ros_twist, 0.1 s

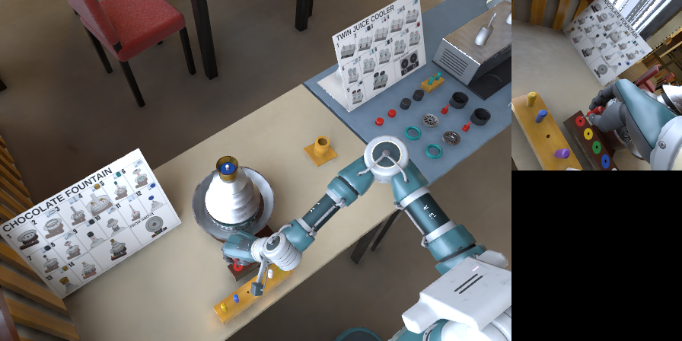R 503 162 131, 12 7 -99, 86 48 14, 5, tips 15 35 124, 23 53 125, 6 57 125, -10 43 56, -22 41 51. Base. Camera 161 302 1222, 43 -28 -86, -59 -81 -3

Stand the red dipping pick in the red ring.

twist: {linear: {x: 0.010, y: -0.004, z: -0.010}, angular: {x: -0.08, y: 0.03, z: 0.00}}
gripper: {position: 0.000}
thumb: {thumb_x: 0.000, thumb_y: 0.000, thumb_z: 0.000}
index: {index_x: 0.000, index_y: 0.000, index_z: 0.000}
middle: {middle_x: 0.000, middle_y: 0.000, middle_z: 0.000}
ring: {ring_x: 0.000, ring_y: 0.000, ring_z: 0.000}
little: {little_x: 0.000, little_y: 0.000, little_z: 0.000}
cmd_vel: {linear: {x: 0.000, y: 0.000}, angular: {z: 0.00}}
